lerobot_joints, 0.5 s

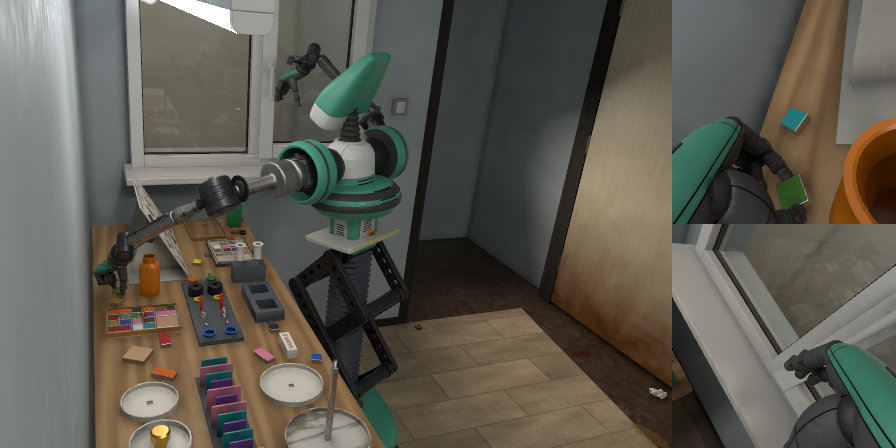R joints 108 44 -56 93 74 -108 42, 501 -202 522, 0 0 -100, 100 -1 0, 96, tips 15 -12 123, 21 106 124, 4 106 125, -13 107 122, -28 104 102. L joints 71 88 -105 68 148 -28 -50, 403 619 21, 0 -15 -99, -100 -9 1, 13, tips 15 -26 124, 16 -64 126, 7 -44 66, -9 -40 59, -21 -40 54. Torso joints 299. Base. Camera -1104 1510 933, 57 -74 -36, -77 -63 9
{"right_j1.pos": 108.3, "right_j2.pos": 43.6, "right_j3.pos": -56.4, "right_j4.pos": 92.7, "right_j5.pos": 73.6, "right_j6.pos": -107.8, "right_j7.pos": 42.1, "right_grip.pos": 100, "right_thumb_x.pos": 15.0, "right_thumb_y.pos": -12.1, "right_thumb_z.pos": 123.1, "right_index_x.pos": 21.1, "right_index_y.pos": 105.7, "right_index_z.pos": 124.2, "right_middle_x.pos": 4.0, "right_middle_y.pos": 106.3, "right_middle_z.pos": 125.3, "right_ring_x.pos": -12.5, "right_ring_y.pos": 106.7, "right_ring_z.pos": 121.6, "right_little_x.pos": -28.1, "right_little_y.pos": 104.4, "right_little_z.pos": 102.2, "left_j1.pos": 70.6, "left_j2.pos": 87.9, "left_j3.pos": -105.1, "left_j4.pos": 67.9, "left_j5.pos": 148.0, "left_j6.pos": -27.6, "left_j7.pos": -50.2, "left_grip.pos": 14, "left_thumb_x.pos": 15.1, "left_thumb_y.pos": -25.6, "left_thumb_z.pos": 124.4, "left_index_x.pos": 15.8, "left_index_y.pos": -63.6, "left_index_z.pos": 125.9, "left_middle_x.pos": 6.8, "left_middle_y.pos": -44.3, "left_middle_z.pos": 66.1, "left_ring_x.pos": -9.4, "left_ring_y.pos": -39.8, "left_ring_z.pos": 58.6, "left_little_x.pos": -21.0, "left_little_y.pos": -39.7, "left_little_z.pos": 53.6, "t1.pos": 298.9, "forward.pos": 0.0, "left.pos": 0.0, "turn_left.pos": 0.0}

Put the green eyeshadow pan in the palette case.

{"right_j1.pos": 108.3, "right_j2.pos": 43.6, "right_j3.pos": -56.3, "right_j4.pos": 92.7, "right_j5.pos": 73.6, "right_j6.pos": -107.9, "right_j7.pos": 42.1, "right_grip.pos": 100, "right_thumb_x.pos": 14.9, "right_thumb_y.pos": -12.0, "right_thumb_z.pos": 123.1, "right_index_x.pos": 21.1, "right_index_y.pos": 105.6, "right_index_z.pos": 124.3, "right_middle_x.pos": 3.9, "right_middle_y.pos": 106.3, "right_middle_z.pos": 125.3, "right_ring_x.pos": -12.6, "right_ring_y.pos": 106.7, "right_ring_z.pos": 121.6, "right_little_x.pos": -28.2, "right_little_y.pos": 104.3, "right_little_z.pos": 102.2, "left_j1.pos": 72.7, "left_j2.pos": 93.4, "left_j3.pos": -102.0, "left_j4.pos": 73.8, "left_j5.pos": 138.2, "left_j6.pos": -29.6, "left_j7.pos": -43.2, "left_grip.pos": 0, "left_thumb_x.pos": 17.1, "left_thumb_y.pos": -37.6, "left_thumb_z.pos": 121.4, "left_index_x.pos": 16.8, "left_index_y.pos": -52.1, "left_index_z.pos": 122.5, "left_middle_x.pos": 6.9, "left_middle_y.pos": -45.3, "left_middle_z.pos": 62.2, "left_ring_x.pos": -10.4, "left_ring_y.pos": -41.6, "left_ring_z.pos": 56.2, "left_little_x.pos": -21.3, "left_little_y.pos": -41.7, "left_little_z.pos": 51.3, "t1.pos": 298.9, "forward.pos": -0.1, "left.pos": 0.0, "turn_left.pos": 0.0}
